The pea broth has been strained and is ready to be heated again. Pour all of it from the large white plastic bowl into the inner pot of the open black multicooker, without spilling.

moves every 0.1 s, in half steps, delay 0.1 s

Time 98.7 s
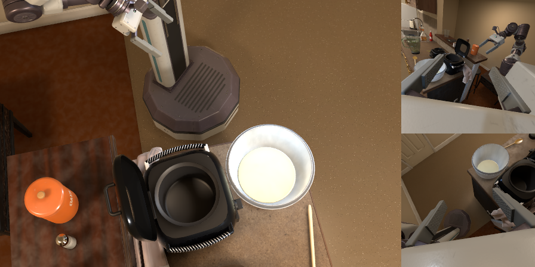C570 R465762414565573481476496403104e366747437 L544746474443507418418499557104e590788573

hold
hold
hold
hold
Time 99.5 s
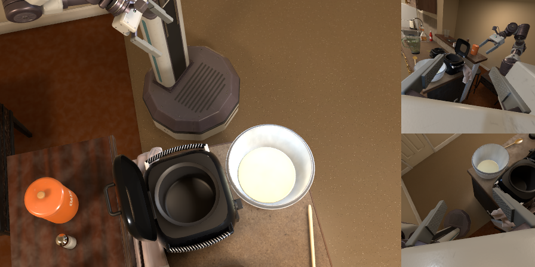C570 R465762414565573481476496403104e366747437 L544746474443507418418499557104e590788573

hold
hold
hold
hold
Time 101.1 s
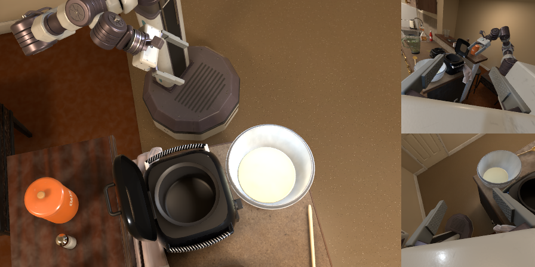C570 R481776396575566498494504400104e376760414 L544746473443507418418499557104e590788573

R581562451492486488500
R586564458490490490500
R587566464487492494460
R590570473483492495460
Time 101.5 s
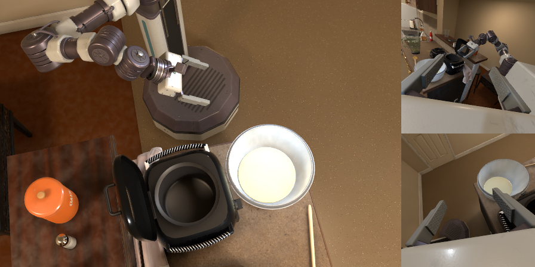C570 R497789387580561503503500400104e384762403 L544746473443507418418499557104e590788573

R591570479480494497460
R589570487478496498465
R590572493475498502500
R589574499473500504500
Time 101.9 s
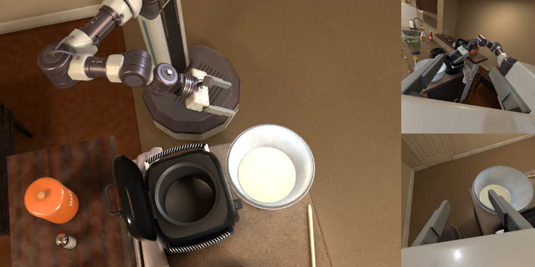C570 R515803382580560499508487401075e398766392 L544746473443507418418499557104e591788573

R588576505473500506500
R578570507472502507500
R569564512472502507500
R555550511477502506500
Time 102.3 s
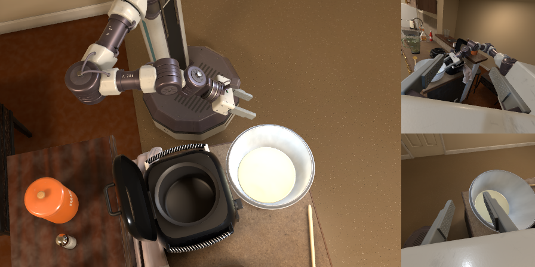C570 R531818382577562488509470405062e416773383 L544746473443507418418499557104e590788573

R539536511483502505500
R519518507
hold
hold
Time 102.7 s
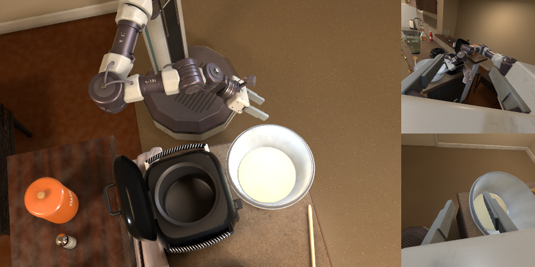C570 R538824384575563481509461408062e424777380 L544746474443507418418499557104e590788574

hold
hold
hold
hold
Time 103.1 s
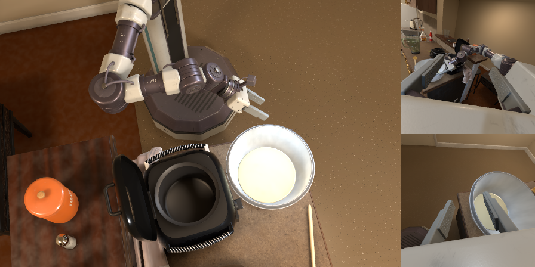C570 R538824384575563481509462408062e424777380 L544746474443507418418499557104e590788574

R500496502
R499496504
hold
hold
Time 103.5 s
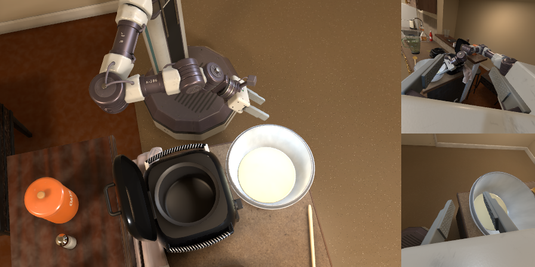C570 R538824384575563481509462408062e424777380 L544746474443507418418499557104e590788574

hold
hold
hold
hold
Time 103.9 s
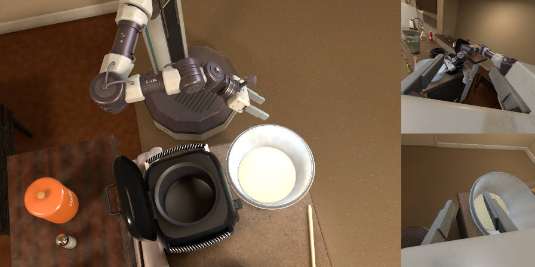C570 R538824384575563481509462408062e424777380 L544746474443507418418499557104e590788573

hold
hold
hold
hold
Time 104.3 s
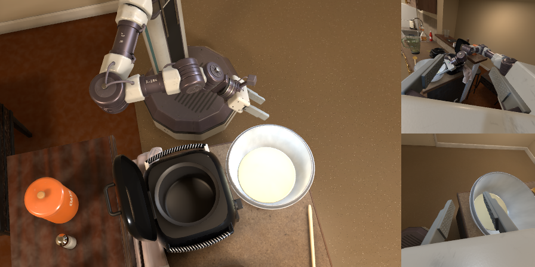C570 R538824384575563481509462408062e424777380 L544746474443507418418499557104e590788573

hold
hold
hold
hold
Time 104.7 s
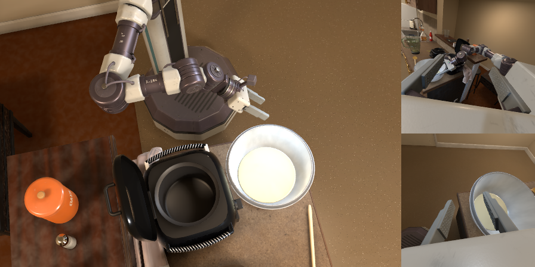C570 R538824384575563481509462408062e424777380 L544746474443507418418499557104e590788573

hold
hold
hold
hold
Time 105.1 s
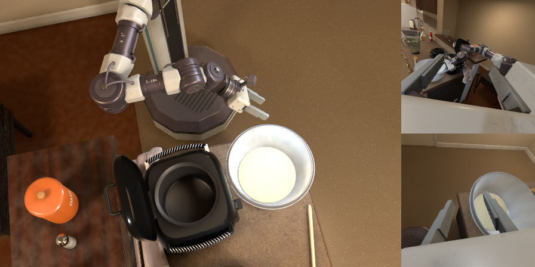C570 R538824384575563481509462408062e424777380 L544746474443507418418499557104e590788573

R505512497
R512528490
R519552483e520518499
R524564476
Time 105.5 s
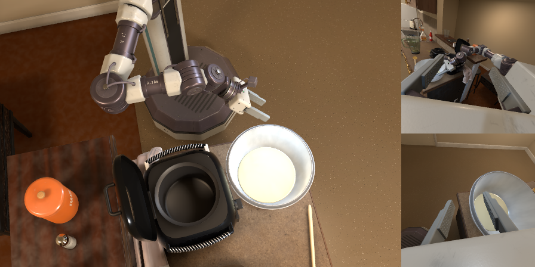C570 R540828383575563481509462408062e426779380 L544746474443507418418499557104e590788574

R527570474
R524570476498500500500
R522560479
R517550483
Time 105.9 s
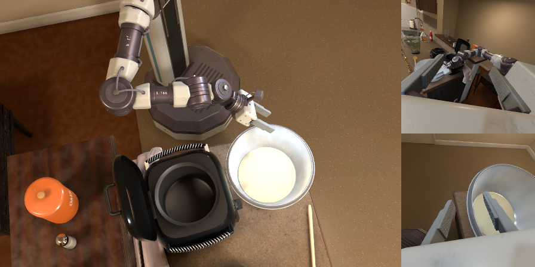C570 R545842377575563481509461408062e430785380 L544746473443507418418499557104e590788574

R514538488
R510530491
R505516495
hold
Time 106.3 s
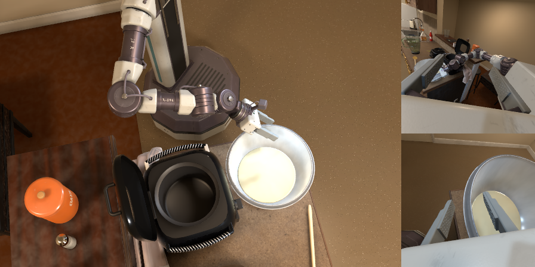C570 R548849375575563481509461408062e433788380 L544746474443507418418499557104e590788574

hold
R500498502500500500460
R500498502500500500460
R500498502500500500460
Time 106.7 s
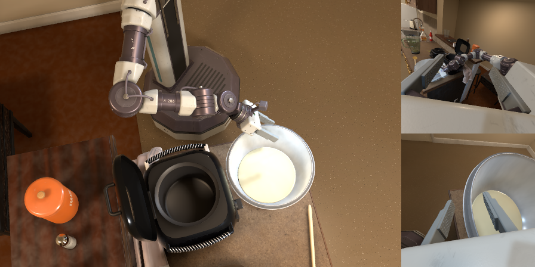C570 R548850374575563481509461408056e433788380 L544746474443507418418499557104e590788574

R500498502500500500460
R500498502500500500460
R500498502500500500465
hold
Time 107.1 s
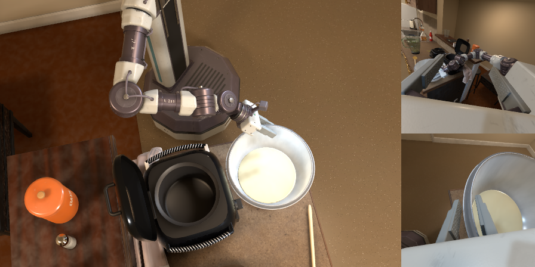C570 R548849374575563480509461408023e433788380 L544746474443507418418499557104e590788574

R499498504
hold
hold
R498494502
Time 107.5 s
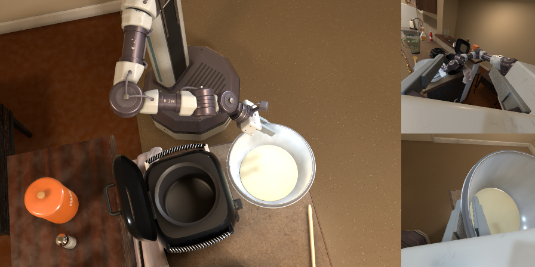C570 R548850375575564481509462408017e433788380 L544746474443507418418499557104e590788574

R498484502
R498472502
R500452500
R500440502
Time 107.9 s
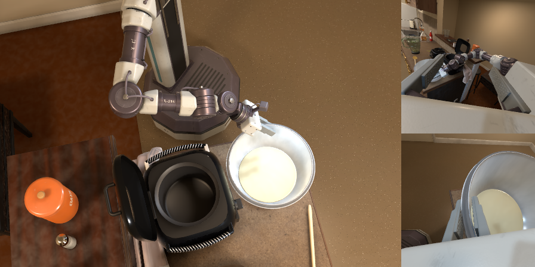C570 R548847374575564483509464407017e433787380 L544746473443507418418499557104e590788574

R500438502
R500446502
R498464502
hold
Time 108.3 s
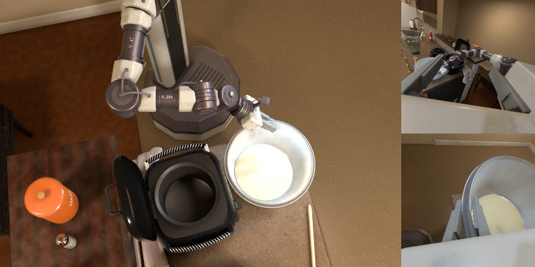C570 R548838374575564482509464407017e432783379 L544746473443507418418499557104e590788574

hold
hold
R498492502490500498500
R498492502490500500500
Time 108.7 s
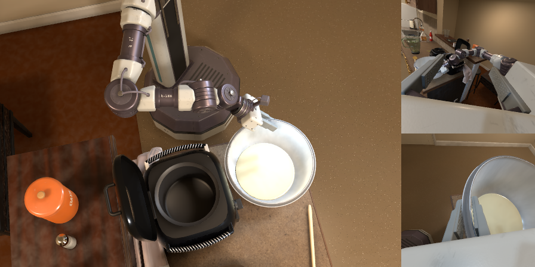C570 R548837374575563483509464407017e432783380 L544746473443507418418499557104e590788574

R497494504490500500500
hold
R500494502490500500500
hold
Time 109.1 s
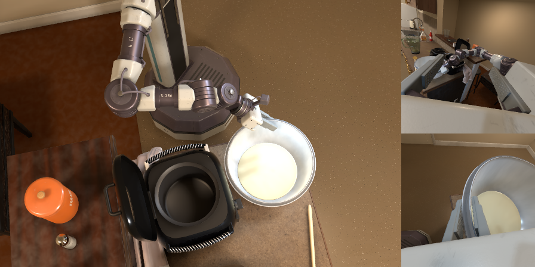C570 R548837375575563481509462408017e432783379 L544746473443507418418499557104e590788574

R498492502
hold
hold
hold
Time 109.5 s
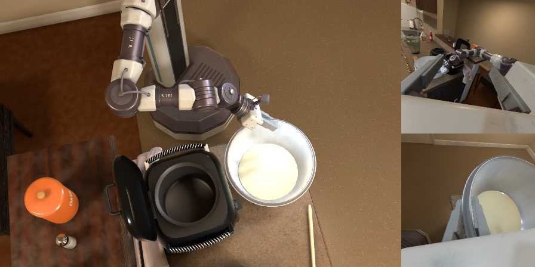C570 R548837374575563481509462408017e432783379 L544746473443507418418499557104e590788574

hold
hold
hold
hold
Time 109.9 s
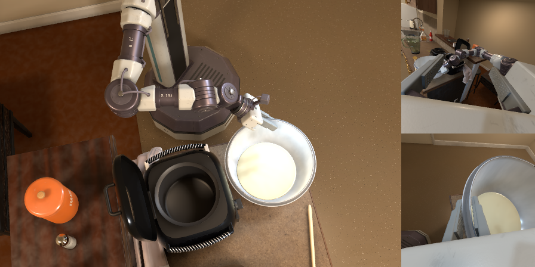C570 R548837374575563481509462408017e432783379 L544746473443507418418499557104e590788574

hold
hold
hold
hold
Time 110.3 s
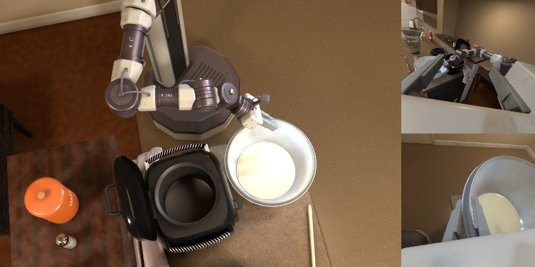C570 R548837374575563481509461408017e432783379 L544746473443507418418499557104e590788574

hold
hold
hold
hold
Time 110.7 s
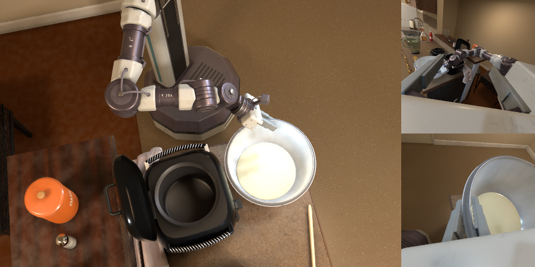C570 R548837374575563481509461408017e432783379 L544746473443507418418499557104e590788574

hold
hold
hold
hold
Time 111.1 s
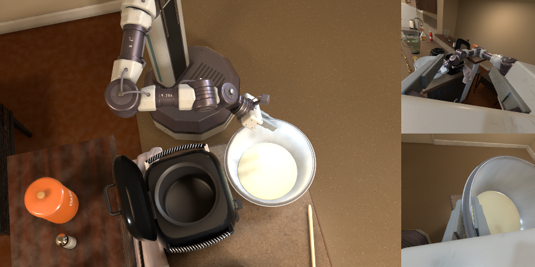C570 R548837374575563481509462408017e432783379 L544746473443507418418499557104e590788574

hold
hold
hold
hold
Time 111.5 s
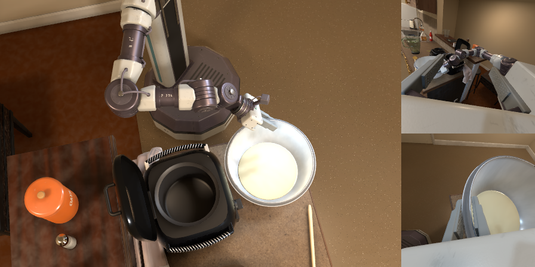C570 R548837374575563481509462408017e432783379 L544746473443507418418499557104e590788574

hold
R497476495492504499500
R498458489494510499500
R497430479496516499500
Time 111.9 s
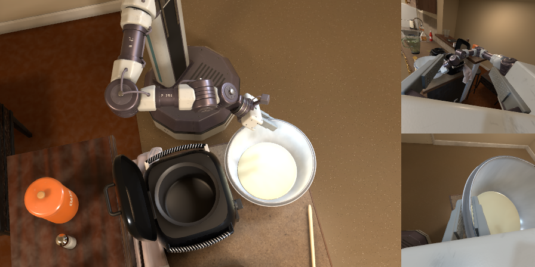C570 R548836374575563479507462408017e433782379 L544746473443507418418499557104e590788574

R498416477498518498500
R493400468503524494500
R488394461505528493500
R483394457510530491500
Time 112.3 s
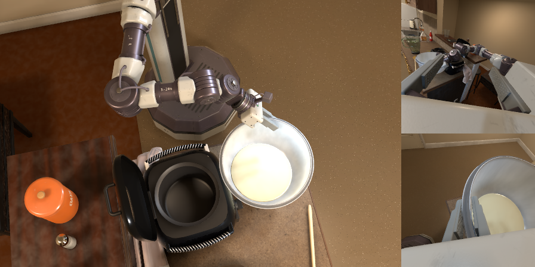C570 R547820368572564471492467406017e435775378 L544746473443507418418499557104e590788574

R481396456512530490500e509458495
R477404456513530486500e498460498
R475412457513528486500
R473422459513528484500
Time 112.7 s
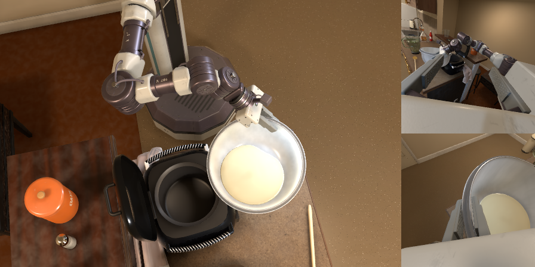C570 R544802359570562464470480407017e434768378 L544746473443507418418499557104e590788574

R474426461513528484500
R473432465513526482500
R471436469515526482500
R470438471514526480500
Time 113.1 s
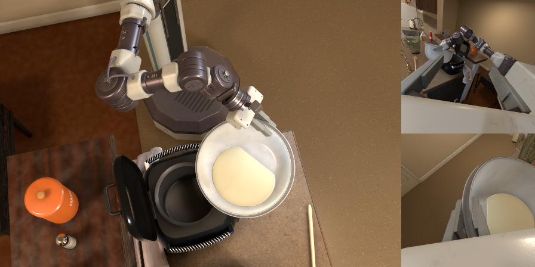C570 R539789351570559460451498413017e431765379 L544746473443507418418499557104e591788574

R468442472512526480500
R471442477510524479500
R469448479512524480500
R469448481510524479500
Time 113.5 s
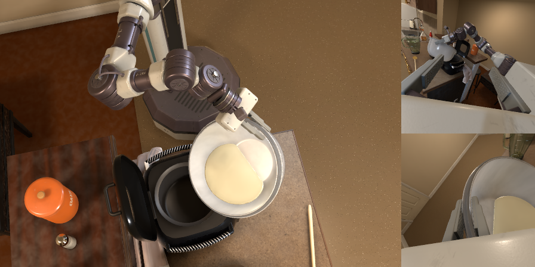C570 R533779345571554454438517424016e427764379 L544746473443507418418499557104e590788574

R471452481508522477500
R469456481508522477500
R467460478508520477500
R467464478508518477500
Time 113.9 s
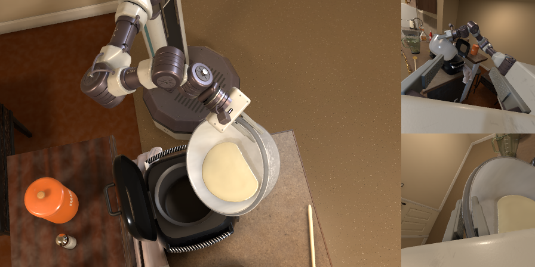C570 R528771340572546448431535436016e421764381 L544746473443507418418499557104e590788574

R468470476508514479500
R471476479507512481500
R475478480507510483500
R483484481511508482500
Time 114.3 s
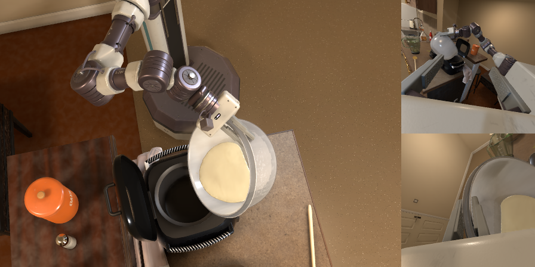C570 R522766335574537444433551446016e414765384 L544746473443507418418499557104e590788574

R489486480516508480500
R497490483518506479500
R501488484518506477500
R500486486515506474500
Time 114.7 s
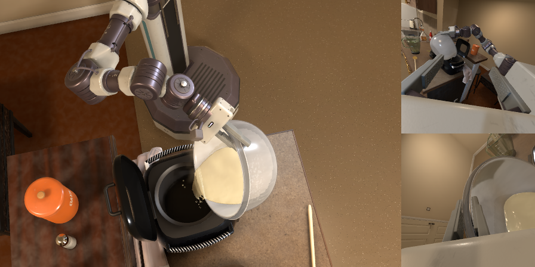C570 R521765330576533445439566456016e411766385 L544746473443507418418499557104e590788574

R496486487514506476500
R492486488510506479500
R487488492507504485500
R485490493502504486500
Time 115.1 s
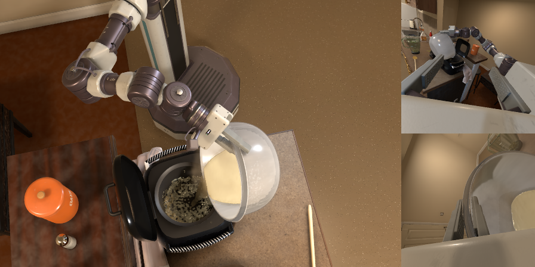C570 R520763326579526444449579465015e408766386 L544746473443507418418499557104e590788574

R482492497504504490500
R481490495502506490500
R480490497501506492500
R477492494500506490500
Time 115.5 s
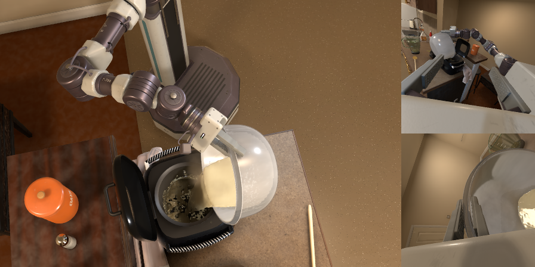C570 R517762324579521442454583468015e404766388 L544746473443507418418499557104e590788574

R475492494502506488500
R471492491502506488500
R469490493502506486500
R463488492503508482500
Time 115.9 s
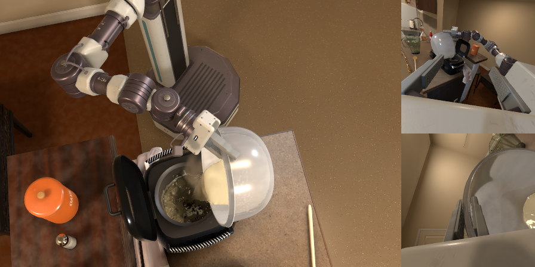C570 R512762322578516439460587471015e400766391 L544746473443507418418499557104e590788574

R457486491504510478500
R449482489504510476500
R443480488504512476500
R439480490504512474500
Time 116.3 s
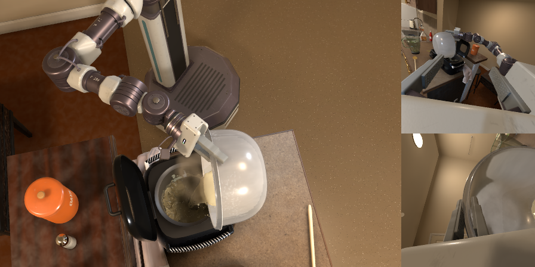C570 R504759319575506434472593475015e393764396 L544746473443507418418499557104e590788574

R439482492503512472500
R438486494503512472500e469504525
R440488496502512474500e474502524
R443490500500512476500e478502521
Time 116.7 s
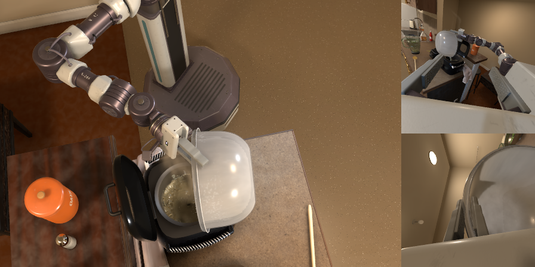C570 R492757317570494428487597480015e386764402 L544746473443507418418499557104e590788574

R449496501500510478500
R457494503499508482500
R469496503500506486500
R483496503
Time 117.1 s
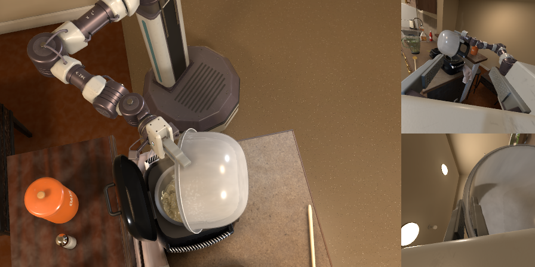C570 R482756316564485424499598480015e382763405 L544746473443507418418499557104e590788574

hold
hold
R499494504499500496500
hold
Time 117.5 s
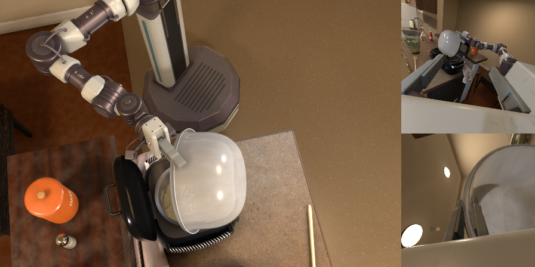C570 R481757316562485423500598481015e382763405 L544746473443507418418499557104e590788574

hold
hold
hold
hold
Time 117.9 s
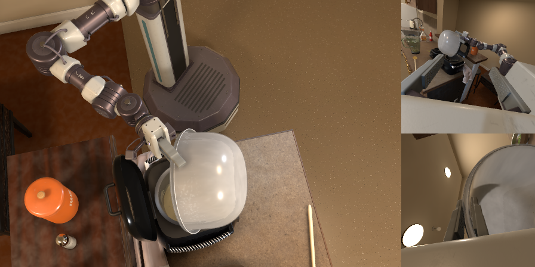C570 R481757316562484423501598480015e382763405 L544746473443507418418499557104e590788574

hold
hold
hold
hold
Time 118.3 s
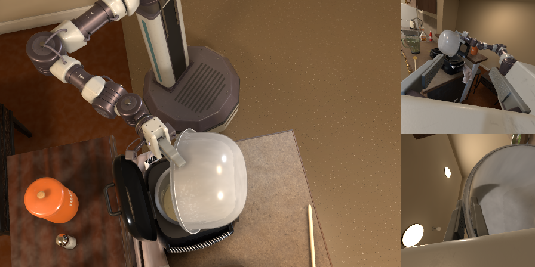C570 R481757316562484423501598480015e382763405 L544746473443507418418499557104e590788574

hold
hold
hold
hold
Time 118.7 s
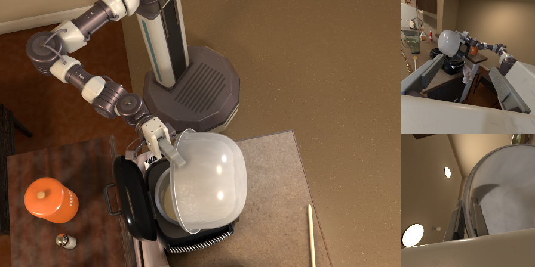C570 R481757316562484423501598480015e382763405 L544746473443507418418499557104e590788574

hold
hold
hold
hold
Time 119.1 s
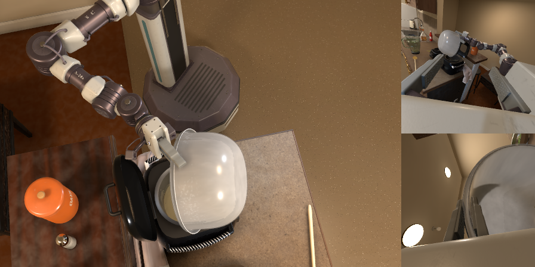C570 R481757316562484423501598480015e382763405 L544746473443507418418499557104e590788574

hold
hold
hold
hold
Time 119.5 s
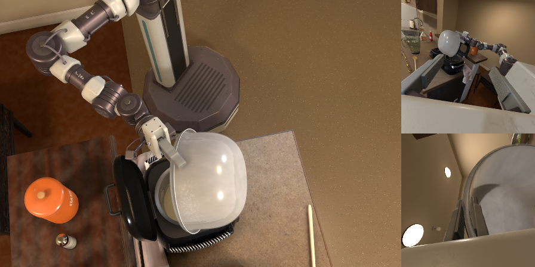C570 R481757316562484423501598480015e382763405 L544746473443507418418499557104e590788574

hold
hold
hold
hold
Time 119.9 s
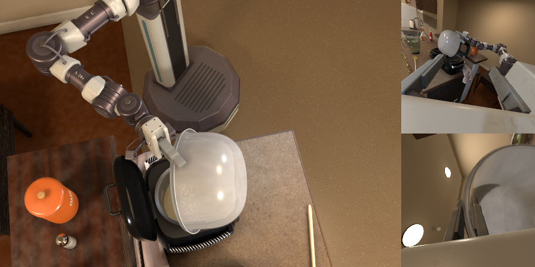C570 R481757316562484423501598480015e382763405 L544746473443507418418499557104e590788574

hold
hold
hold
hold
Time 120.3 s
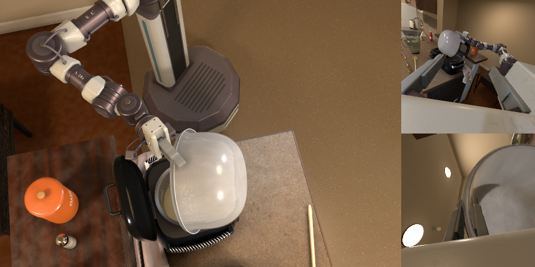C570 R481757316562484423501598480015e382763405 L544746473443507418418499557104e590788574

hold
hold
hold
R513494506499496504500
